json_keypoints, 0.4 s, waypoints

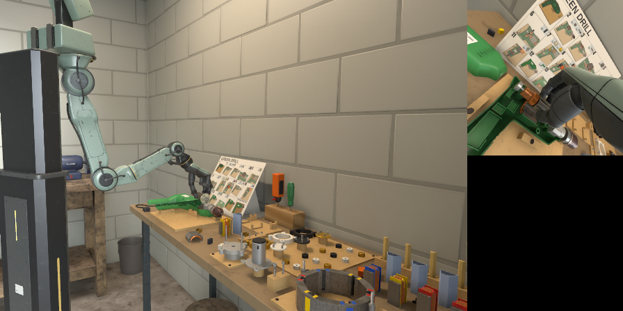R 524 -304 95, -8 -15 -99, 88 -48 0, 27, tips 19 32 149, 31 77 150, 7 77 149, -13 52 67. Base. Camera -816 -1155 431, 89 44 -9, 45 -89 1
{"arm": {"points": [533.7, -285.3, 212.8, 503.7, -292.4, 94.5, 544.6, -314.6, 94.6], "thumb": [19.4, 31.5, 148.9], "index": [31.4, 77.2, 150.0], "middle": [7.5, 77.1, 149.4], "ring": [-13.4, 51.8, 67.1]}, "base": [0.0, 0.0, 0.000]}

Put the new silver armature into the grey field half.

{"arm": {"points": [533.7, -283.6, 208.8, 508.3, -295.7, 91.0, 535.8, -311.4, 91.0], "thumb": [23.4, 65.5, 136.9], "index": [28.9, 60.9, 144.4], "middle": [7.5, 65.1, 144.4], "ring": [-13.4, 51.9, 67.0]}}
